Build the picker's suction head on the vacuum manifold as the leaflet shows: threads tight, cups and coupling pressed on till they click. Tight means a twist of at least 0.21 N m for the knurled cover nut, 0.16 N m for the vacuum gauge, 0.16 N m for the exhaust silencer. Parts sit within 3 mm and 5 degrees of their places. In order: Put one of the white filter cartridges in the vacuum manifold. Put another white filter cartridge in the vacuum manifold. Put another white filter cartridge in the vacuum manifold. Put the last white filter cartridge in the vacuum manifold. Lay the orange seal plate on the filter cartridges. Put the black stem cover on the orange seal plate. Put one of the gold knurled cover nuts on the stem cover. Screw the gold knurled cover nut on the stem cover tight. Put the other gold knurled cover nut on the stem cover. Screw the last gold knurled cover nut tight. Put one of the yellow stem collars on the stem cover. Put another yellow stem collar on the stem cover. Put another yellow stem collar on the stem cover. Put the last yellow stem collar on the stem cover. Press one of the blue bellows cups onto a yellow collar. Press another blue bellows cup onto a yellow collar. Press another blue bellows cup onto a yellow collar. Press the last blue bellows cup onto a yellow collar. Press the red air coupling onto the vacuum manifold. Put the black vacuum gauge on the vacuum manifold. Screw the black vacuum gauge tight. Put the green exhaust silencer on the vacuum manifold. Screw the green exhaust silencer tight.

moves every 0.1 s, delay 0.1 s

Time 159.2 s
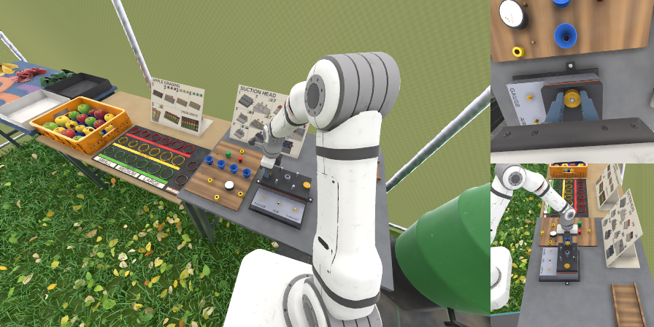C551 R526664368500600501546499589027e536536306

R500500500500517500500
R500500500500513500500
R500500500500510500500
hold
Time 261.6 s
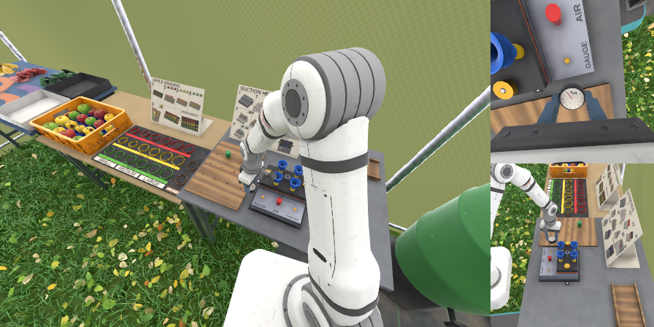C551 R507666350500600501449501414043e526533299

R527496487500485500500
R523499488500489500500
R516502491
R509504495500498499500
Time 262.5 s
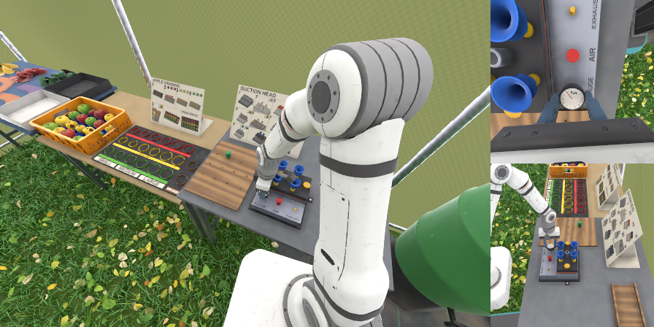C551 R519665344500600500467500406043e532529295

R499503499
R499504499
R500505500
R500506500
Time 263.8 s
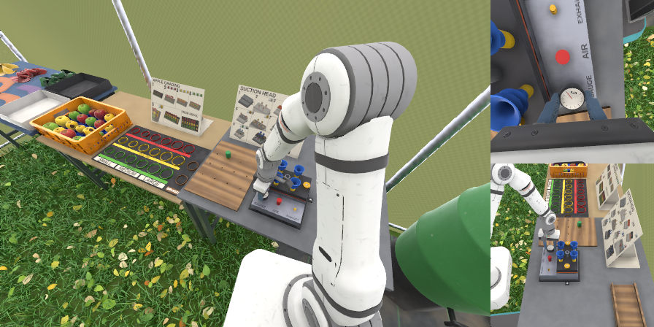C551 R519669344500600500441500419043e532531298

R500503500500555500500
R500503500500555500500
R500503500500555500500
R500503500500555500500
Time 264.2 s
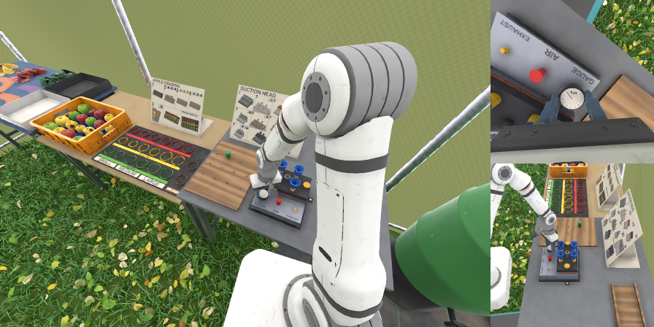C551 R519669344500600500401500484043e532531298

R500503500500555500500
R500503500500556499500
R500503500500556499500
R500502500500555499500
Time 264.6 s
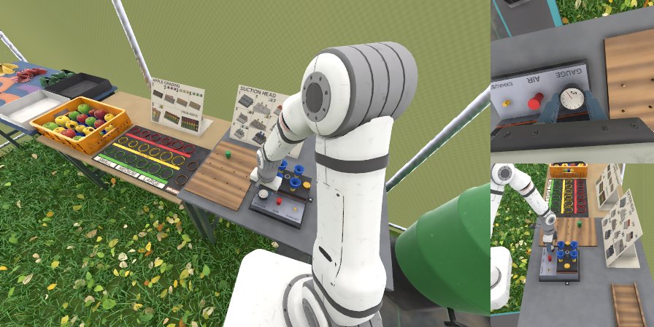C551 R519669344500600501419499558043e532531298

R500502500500555500500
R500502500500555500500
R500502500499555500500
R500502500499555500500
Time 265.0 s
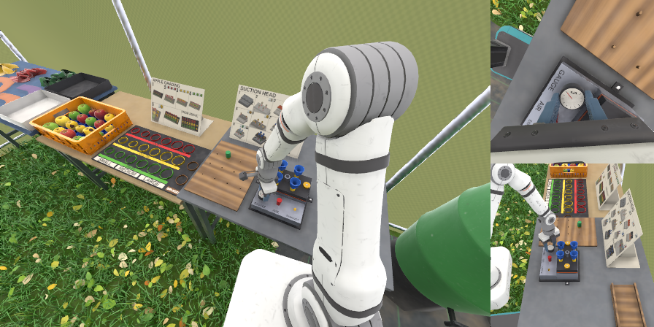C551 R519669344500600501483499599043e532531298

R500501500499556500500
R500501500499556500500
R500501500499555500500
R500501500499551500500
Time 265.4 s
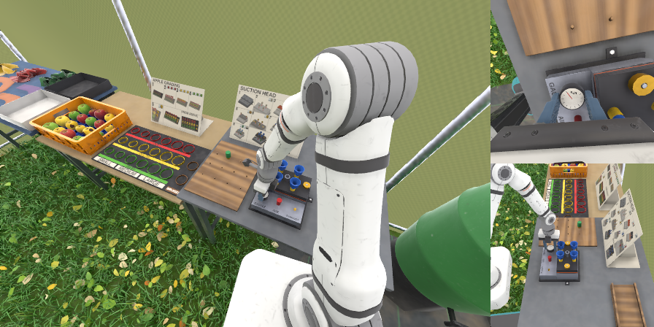C551 R519669344500600501558499581043e532531298

R500501500499533500500
hold
R500501500500503500500
hold
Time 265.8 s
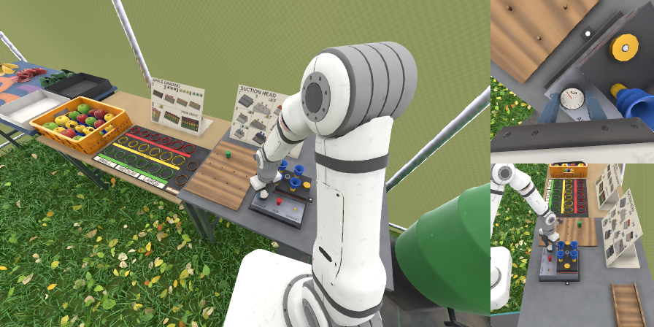C551 R519669344500600501589500545043e532531298

hold
R500501501500499500515
R500501501500499500509
hold
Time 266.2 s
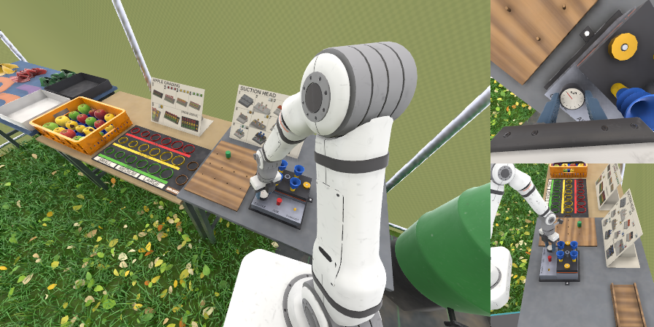C551 R519669344500600501590500544043e532531298

hold
R500500499500496500500
R500500499500477500500
R500500500500456500500
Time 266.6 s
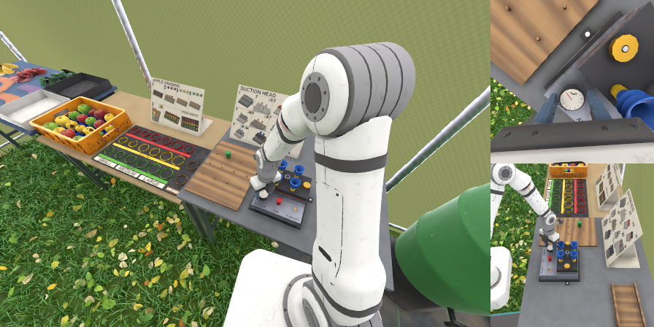C551 R519669344500600501589500546052e531531298

R500499500500445500500
R500499500499443500500
R500500500499442500500
R500500500500442501500
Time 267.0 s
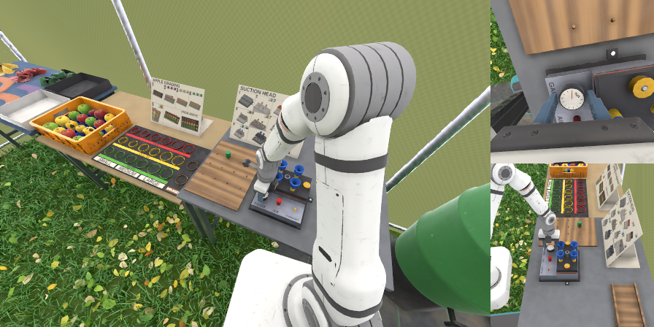C551 R519669344500600500538499593052e531531298

R500500500500442501500
R500500499500442500500
R500500500500442500500
R500500500500443500500
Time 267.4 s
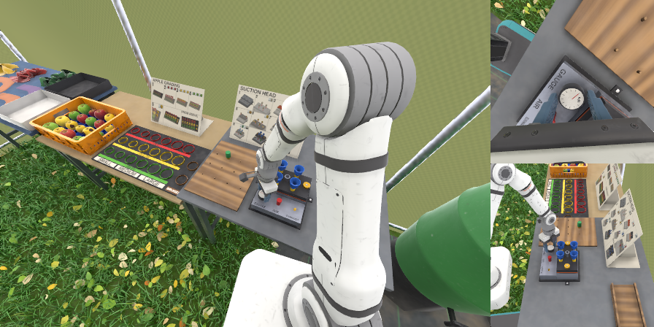C551 R519669344500600501457499590052e531531298

R500500500500443500500
R500500500500442500500
R500500500499442500500
R500500500500442500500
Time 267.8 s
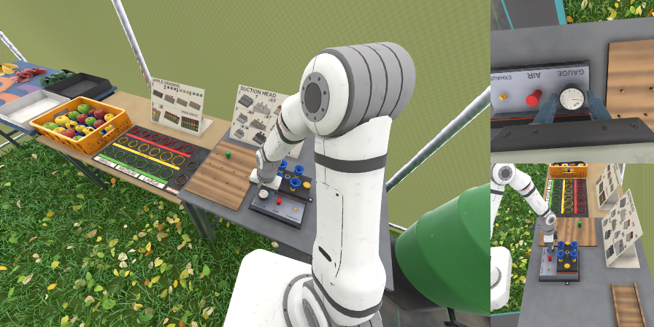C551 R519669344500600501405500530052e531531298

R500500500500442500500
R500499500500442500500
R500499500500443500500
R500500500500443500500
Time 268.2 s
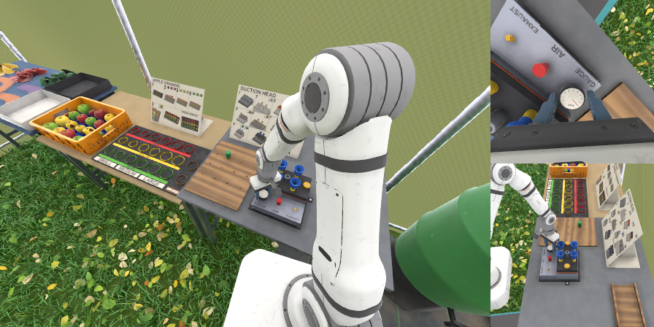C551 R519669344500600501414500450052e531531298

R500500499500442500500
R500500500500442500500
R500500500500442500500
R500500500500443500500
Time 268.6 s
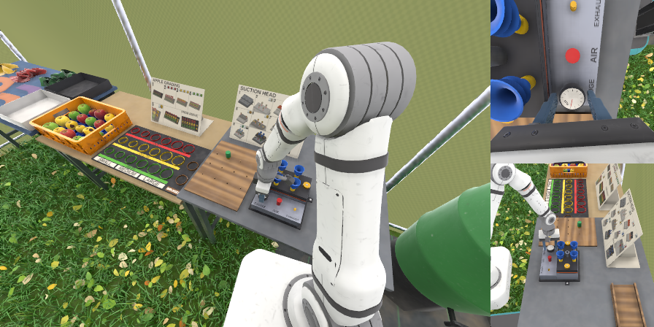C551 R519669344500600501478501402052e531531298

R500500500500443500500
R500500500500442500500
R500500500500442500500
R500500500500446500500
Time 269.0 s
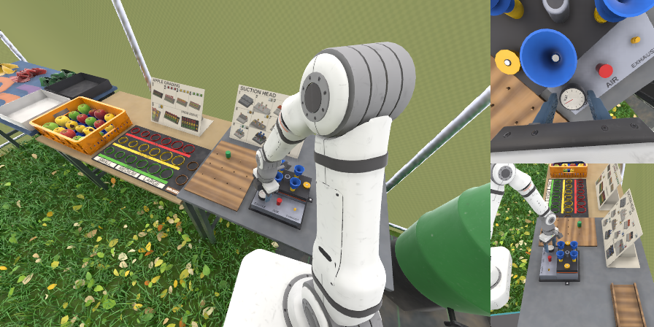C551 R519669344500600501557501418052e531531298

R500500500500465500500
hold
hold
R500499500500500500460
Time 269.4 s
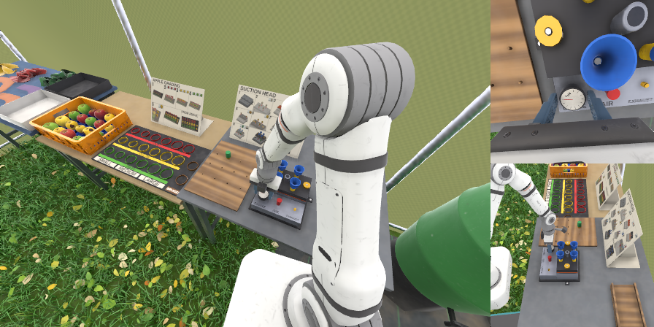C551 R519669344500600501590500457052e531531298

R500499500500500500460
R500500500500500500460
R500500500500500500460
R500500500500504500490
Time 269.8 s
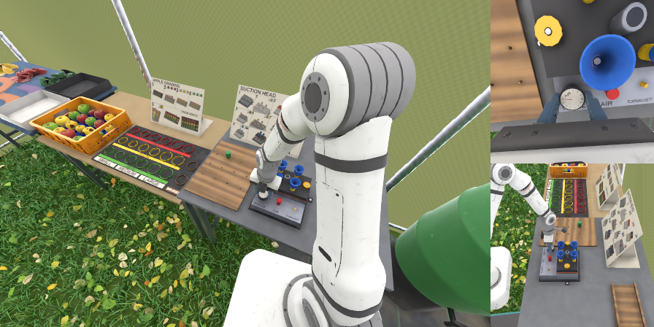C551 R519669344500600501590500457044e531531298

R500500500500523500490
R500500500500544500490
R500500500500555500500
R500500500500558500500
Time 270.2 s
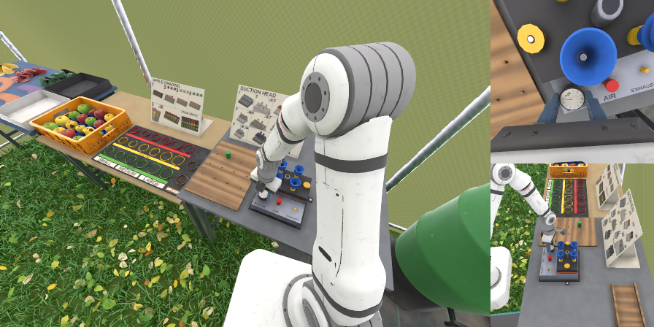C551 R519669344500600500573500431044e531531298

R500500500500558500500
R500500500500558500500
R499500500500557500500
R499500500500557500500
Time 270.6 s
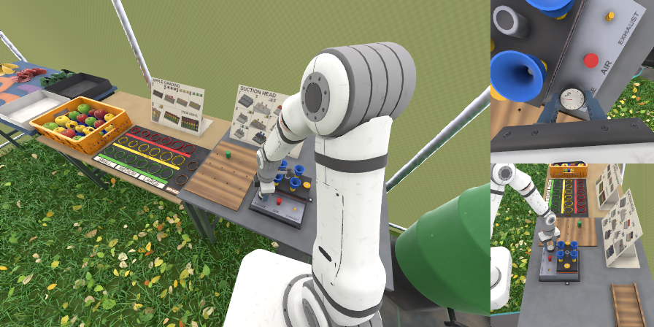C551 R519669344500600500499500400044e532531298

R499500501500558500500
R500500501500558500500
R500500501500558500500
R500500501500558499500
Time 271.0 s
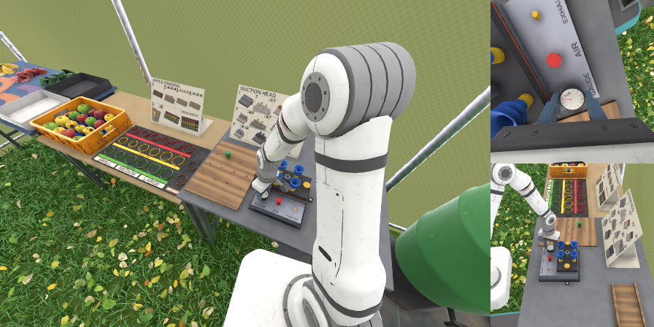C551 R519669344500600500426500433044e532531298

R500500501500558499500
R500500501500557500500
R500500501500557499500
R500500501500558499500
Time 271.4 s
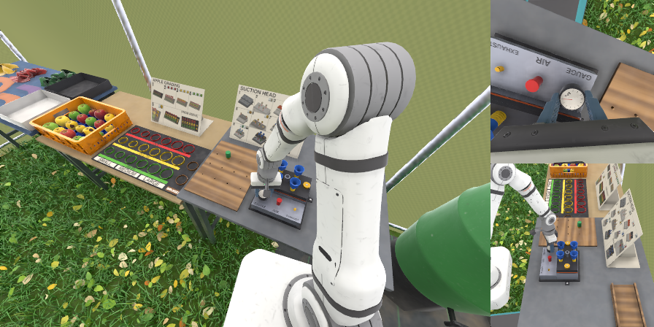C551 R519669344499600500400499509044e532531298

R500500501500558499500
R500500501500557499500
R500500501500557499500
R500500501500558499500
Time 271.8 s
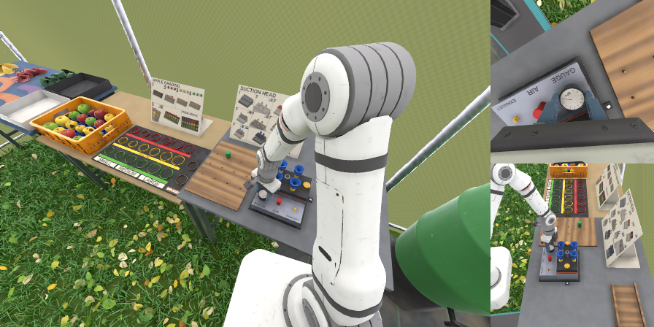C551 R519669344499600501439499579044e532531298

R500500501499558499500
R500500501499558499500
R500500500499558500500
R500500500499558500500
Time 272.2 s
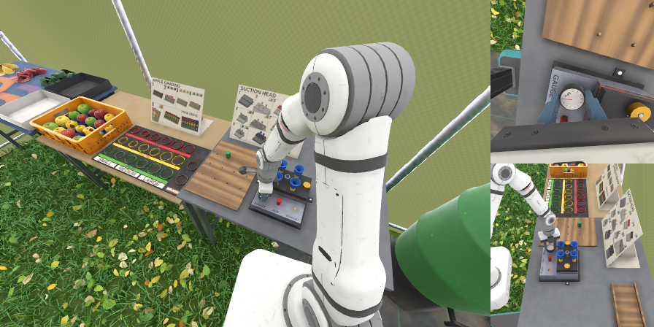C551 R519670344500600501517499599044e531531298

R500500500499557500500
R500500500500554500500
R500500500500535500500
R500500500500514500500
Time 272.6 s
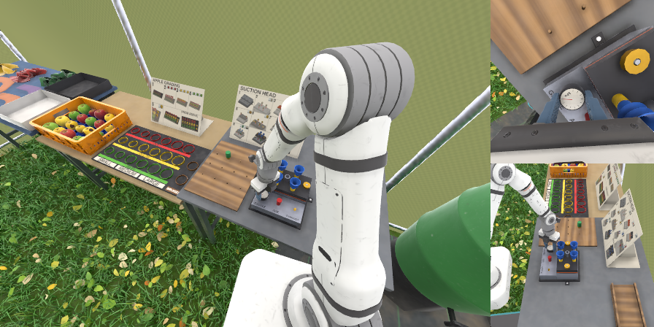C551 R519670344500600501583500556044e531531298

hold
hold
R500500500500500500514
R500500500500500500509
hold
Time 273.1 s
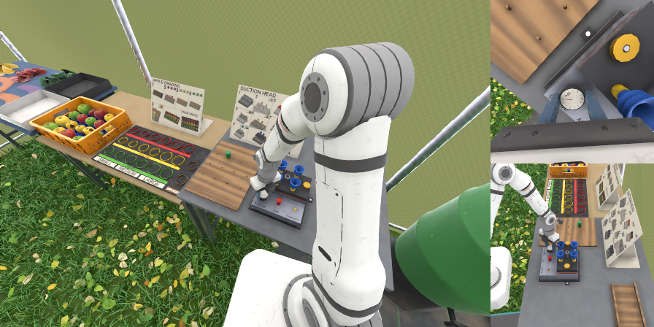C551 R519670344500600501589500545044e531531298

hold
R500500500500496500500
R500500500500477500500
R500500500500456500500
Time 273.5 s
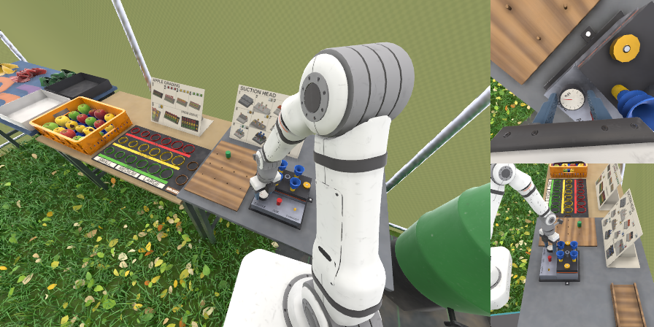C551 R519670344500600501588500547053e531531298

R500500500499445500500
R500500500499443500500
R500500500500442501500
R500500499500442501500
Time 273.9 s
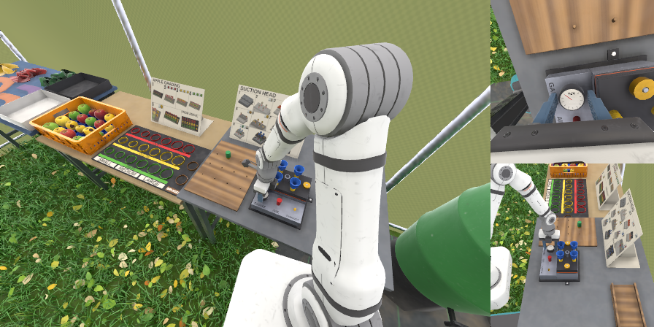C551 R519670344500600500537500593053e531531298

R500499499500443500500
R500499500500443500500
R500500500500442500500
R501500500500442500500
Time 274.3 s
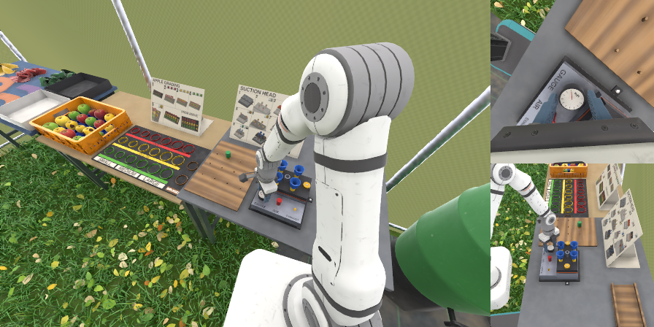C551 R519670344500600501457500590053e531531298

R500500500500443500500
R500500500500443500500
R500500500499442500500
R500500500499442500500
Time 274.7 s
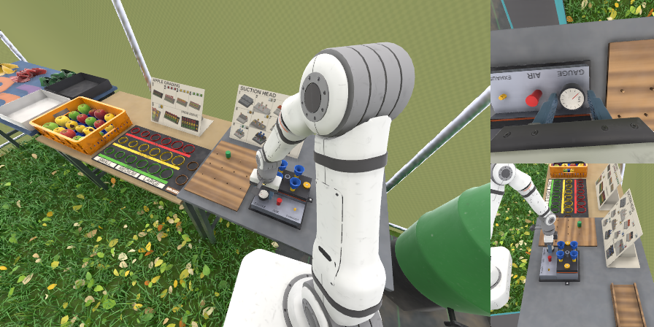C551 R519670344500600501405500530053e531531298

R500500500500443500500
R500500500500443501500
R500499500500442501500
R500499500500442500500
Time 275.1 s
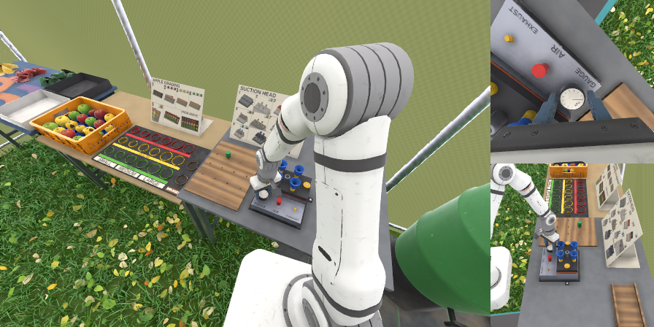C551 R519670344500600500413500450053e531531298

R500500500500442500500
R500500500500443500500
R500500500500443500500
R500500499500442500500
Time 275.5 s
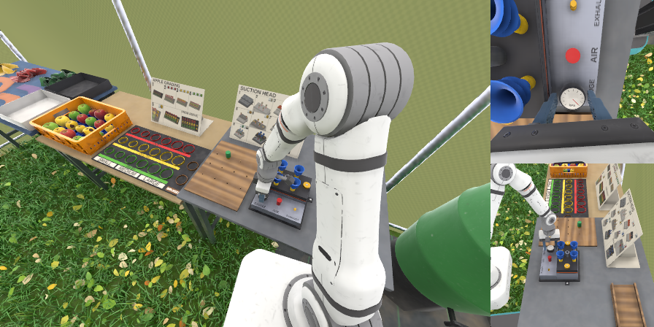C551 R519670344500600500478500402053e532531298

R500500499500442500500
R500500500500443500500
R500500500500443501500
R500500500500446501500
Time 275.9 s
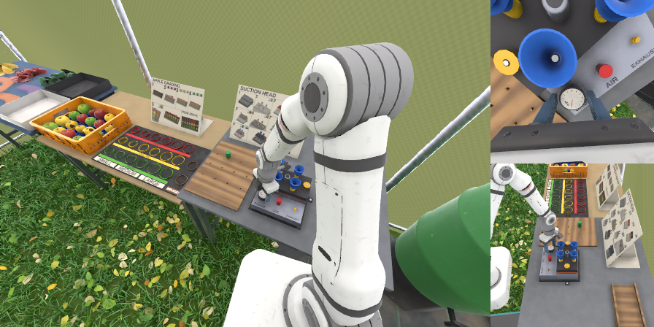C551 R519670344500600500557500418053e531531298

R500500500500465500500
hold
R500499500500498500500
R501499500500500500460
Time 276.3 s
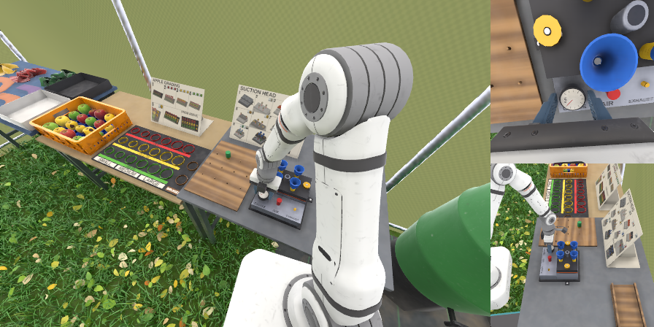C551 R519670344500600500590500456053e531531298

R501500500500500500460
R500500500500500500460
R500500500500500500460
R500500500500504500490
